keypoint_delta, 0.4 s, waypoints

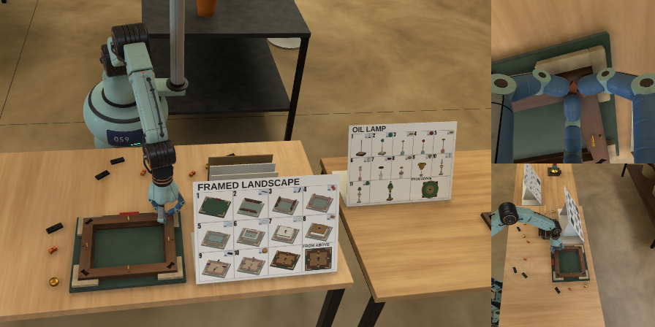R -155 1188 1050, 4 100 -3, 82 -5 -58, 12, tips 0 -13 132, 13 7 132, -13 7 132. Base. Camera 1221, 5 67 74, 100 -8 0

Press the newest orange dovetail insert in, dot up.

R508488494498500504490502509t500503500i496498500m504498500 B500500500
